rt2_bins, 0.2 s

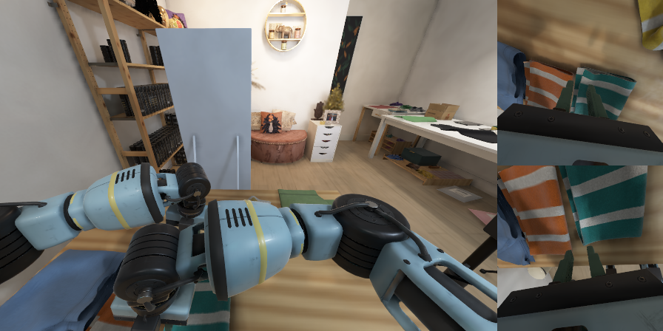R 348 171 395, 0 21 -98, 0 -98 -21, 27. L 538 174 393, 1 21 -98, -1 -98 -21, 26. Base. Head 0 29. Camera 213 0 816, 88 0 -48, 0 -100 0

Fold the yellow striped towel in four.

0 128 127 129 128 128 128 193 128 128 129 129 128 128 195 128 128 128 128 128
